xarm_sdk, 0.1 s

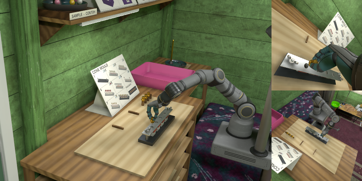R 470 343 127, 0 0 -100, 92 -39 0, 11, tips 14 27 104, 18 50 105, 4 51 105. Base. Camera -5 1626 854, 38 -84 -39, -90 -43 5
arm.set_servo_cartesian([469.9, 342.6, 126.8, -179.8, 0.2, 67.3])
arm.set_gripper_position(119)
arm.move_thumb(13.8, 26.7, 104.1)
arm.move_index(18.0, 49.8, 104.7)
arm.move_middle(3.6, 51.4, 105.0)
base.move(0.0, 0.0, 0.0)

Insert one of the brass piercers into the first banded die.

arm.set_servo_cartesian([469.6, 342.3, 121.6, -179.8, 0.2, 67.3])
arm.set_gripper_position(0)
arm.move_thumb(14.8, 36.8, 101.0)
arm.move_index(17.4, 44.0, 102.6)
arm.move_middle(3.9, 46.8, 103.2)
base.move(0.0, -0.1, 0.0)
